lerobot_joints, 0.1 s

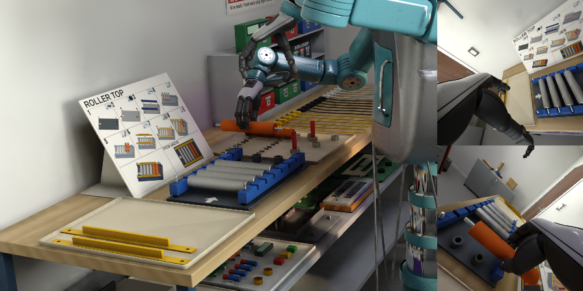R joints 17 41 -4 99 81 -73 -51, 461 -278 119, 12 20 -97, 48 85 23, 28, tips 15 25 124, 21 67 125, 5 68 125. L joints 110 33 -85 128 71 -95 93, 412 89 336, 0 0 -100, -100 0 0, 96, tips 15 12 123, 21 -106 124, 4 -106 125. Torso joints 362. Base. Camera 516 1801 623, 2 -97 -26, -100 0 -8
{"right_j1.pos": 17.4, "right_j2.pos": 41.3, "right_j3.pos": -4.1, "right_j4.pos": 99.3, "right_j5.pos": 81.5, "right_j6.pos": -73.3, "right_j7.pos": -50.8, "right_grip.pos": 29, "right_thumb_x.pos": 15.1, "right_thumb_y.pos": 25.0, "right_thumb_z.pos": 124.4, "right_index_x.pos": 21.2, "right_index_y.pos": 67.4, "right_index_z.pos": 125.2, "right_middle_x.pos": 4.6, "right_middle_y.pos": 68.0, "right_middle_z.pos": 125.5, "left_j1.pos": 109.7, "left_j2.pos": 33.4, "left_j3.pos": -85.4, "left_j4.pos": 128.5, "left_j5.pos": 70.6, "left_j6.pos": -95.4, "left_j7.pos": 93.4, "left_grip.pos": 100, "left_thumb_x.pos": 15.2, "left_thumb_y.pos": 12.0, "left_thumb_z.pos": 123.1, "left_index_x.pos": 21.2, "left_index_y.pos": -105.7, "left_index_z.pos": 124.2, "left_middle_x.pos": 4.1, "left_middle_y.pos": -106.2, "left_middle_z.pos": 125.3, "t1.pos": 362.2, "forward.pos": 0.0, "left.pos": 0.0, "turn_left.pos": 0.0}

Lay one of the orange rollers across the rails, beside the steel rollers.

{"right_j1.pos": 18.1, "right_j2.pos": 37.3, "right_j3.pos": -8.4, "right_j4.pos": 104.0, "right_j5.pos": 76.3, "right_j6.pos": -70.6, "right_j7.pos": -44.6, "right_grip.pos": 13, "right_thumb_x.pos": 17.4, "right_thumb_y.pos": 50.5, "right_thumb_z.pos": 116.2, "right_index_x.pos": 20.4, "right_index_y.pos": 51.5, "right_index_z.pos": 120.3, "right_middle_x.pos": 4.8, "right_middle_y.pos": 58.5, "right_middle_z.pos": 122.3, "left_j1.pos": 109.7, "left_j2.pos": 33.5, "left_j3.pos": -85.4, "left_j4.pos": 128.5, "left_j5.pos": 70.6, "left_j6.pos": -95.3, "left_j7.pos": 93.4, "left_grip.pos": 100, "left_thumb_x.pos": 15.2, "left_thumb_y.pos": 12.0, "left_thumb_z.pos": 123.1, "left_index_x.pos": 21.2, "left_index_y.pos": -105.7, "left_index_z.pos": 124.2, "left_middle_x.pos": 4.1, "left_middle_y.pos": -106.2, "left_middle_z.pos": 125.3, "t1.pos": 362.3, "forward.pos": 0.0, "left.pos": 0.1, "turn_left.pos": 0.0}
